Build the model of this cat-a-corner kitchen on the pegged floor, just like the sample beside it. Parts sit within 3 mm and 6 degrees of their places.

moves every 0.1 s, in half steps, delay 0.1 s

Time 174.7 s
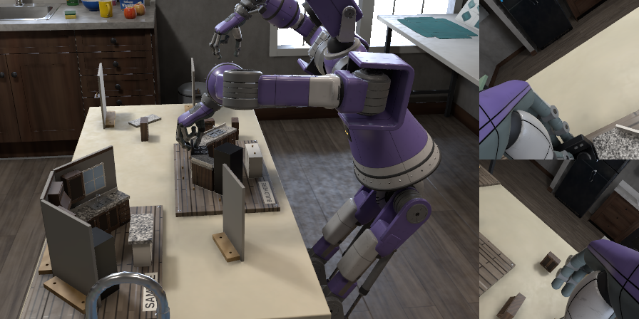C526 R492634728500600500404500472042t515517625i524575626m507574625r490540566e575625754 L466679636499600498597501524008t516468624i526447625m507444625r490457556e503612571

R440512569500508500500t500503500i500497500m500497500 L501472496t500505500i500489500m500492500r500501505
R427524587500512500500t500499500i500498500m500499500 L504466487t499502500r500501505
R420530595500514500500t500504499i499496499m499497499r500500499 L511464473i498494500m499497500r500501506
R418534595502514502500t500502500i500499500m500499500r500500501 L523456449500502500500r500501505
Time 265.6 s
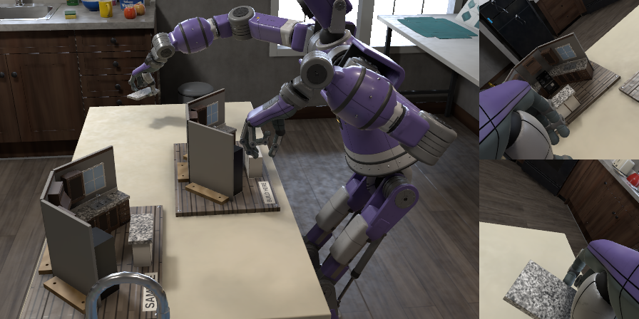C526 R414677748502600499415503553033t516514610i515579609m506545564r490542558e506612745 L515636534500600500600500494021t514471624i524435625m507435626r490460566e603624527

R522412477500438500500
R534420465498436500500
R544428455498434498500
R554442443500434498500
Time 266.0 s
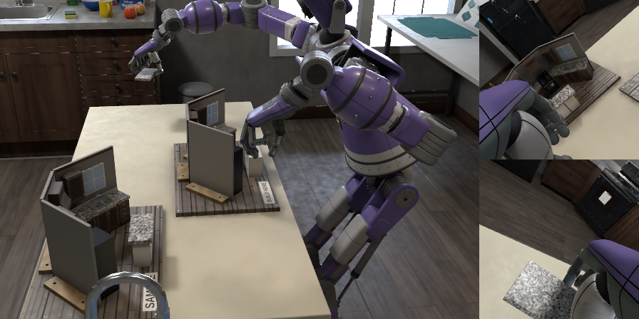C526 R420658742502600500400502508033t516514610i515579609m506545564r490542558e516605755 L515635534500600500600500494021t514471624i524435625m507435626r490460566e603624527

R565456433500430500500
R570474428498430498500e530500521
R573484423498430498500e523498516
R575494423500430498500
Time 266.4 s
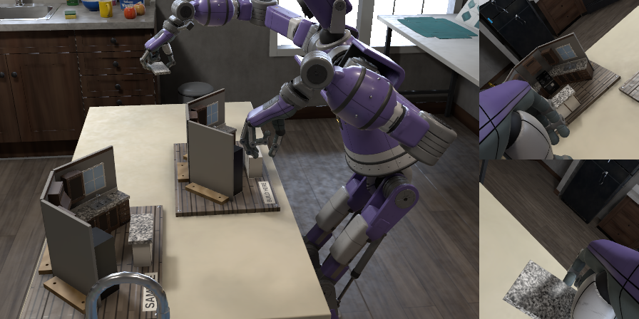C526 R434649727502600501410502457033t516514610i515579609m506545564r490542558e524605761 L515635534500600500600500494021t514471624i524435625m507435626r490460566e603624527

R573500423500430498500
R574502421499428496500
R573502423499430496500
R576504420498428498500
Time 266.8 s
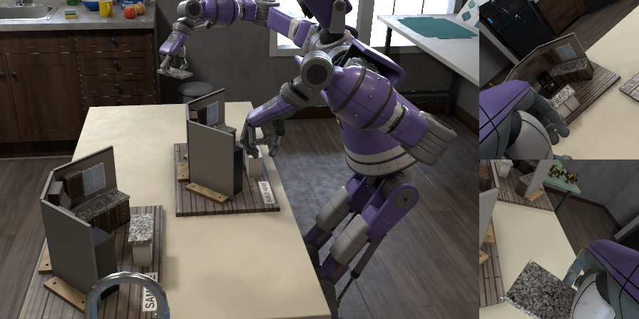C526 R450648710501600502445502417033t516514610i515579609m506545564r490542558e526606763 L515635534500600500600500494021t514471624i524435625m507435626r490460566e603624527

R573504423498432498500e482498489
R573504423499432496500e472494481
R574502421500428498500e465494476
R576502420500428498500e461494469
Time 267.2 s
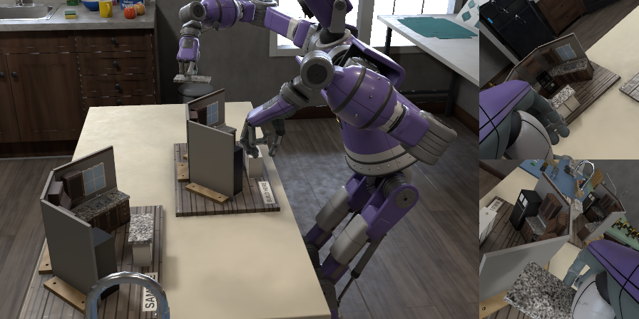C526 R466649693500600502494502400033t516514610i515579609m506545564r490542558e523606761 L515636534500600500600500494021t514471624i524435625m507435626r490460566e603624527

R573500423502432498500e456492464
R573502423502432498500e453492456
R574504421500430498500e447490445
R573502423500430498500
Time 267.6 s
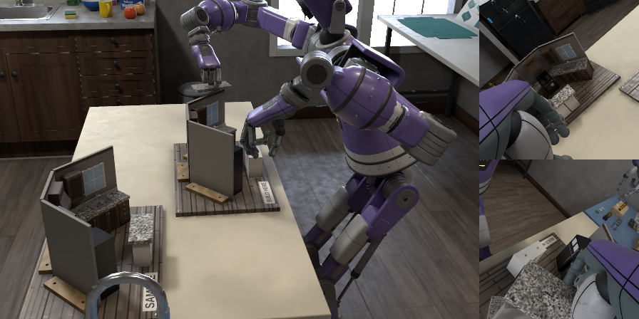C526 R482648675499600503546503411033t516514610i515579609m506545564r490542558e514604753 L515635534500600500600500494021t514471624i524435625m507435626r490460566e603624527

R575504423500430498500
R573512425500432498500
R571522425500430498500e447498412
R566536430500430498500
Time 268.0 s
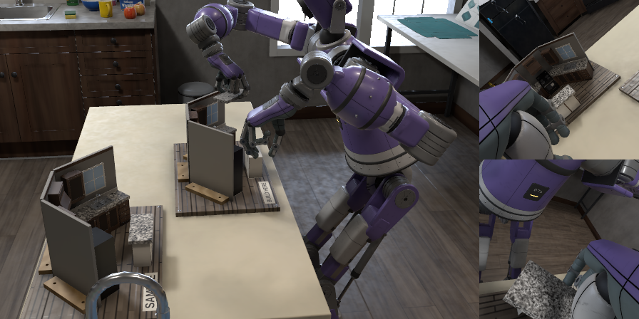C526 R498651658499600502585502447033t516514610i515579609m506545564r490542558e502603738 L515636534500600500600500494021t514471624i524435625m507435626r490460566e603624527

R561552435500432500500
R553576445500436500500
R541594458500444500500e473548413
R527602472500458500500e483548434
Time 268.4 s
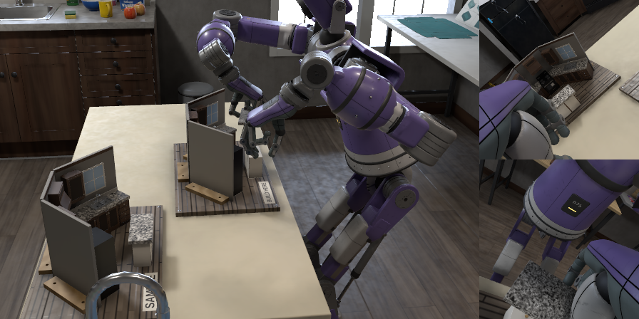C526 R511665645498600502600502496033t516514610i515579609m506545564r490542558e492608716 L515636534500600500600500494021t514471624i524435625m507435626r490460566e602624527

R513594485498476500500e493546463
R507568495
R502540500500498500500
R500518500
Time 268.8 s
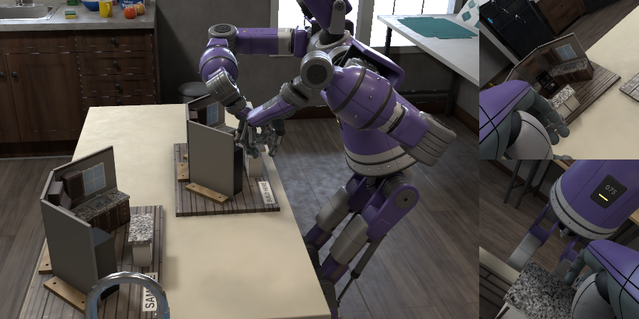C526 R514682642498600501599502512033t516514610i515579609m506545564r490542558e489618706 L515635534500600500600500494021t514471624i524435625m507435626r490460566e602624527

hold
R500500500
hold
hold
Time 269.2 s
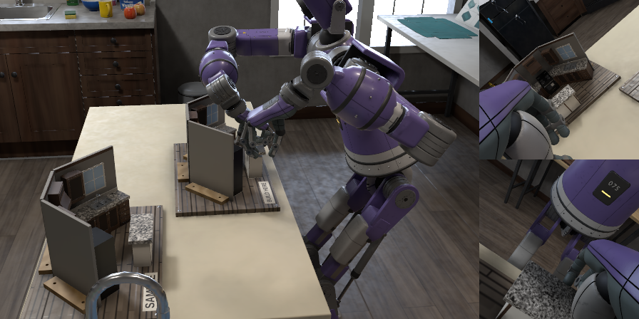C526 R514684642498600501599502512033t516514610i515579609m506545564r490542558e489620705 L515635534500600500600500494021t514471624i524435625m507435626r490460566e602624527

R498502500
R498504500
R500508500
R500510500
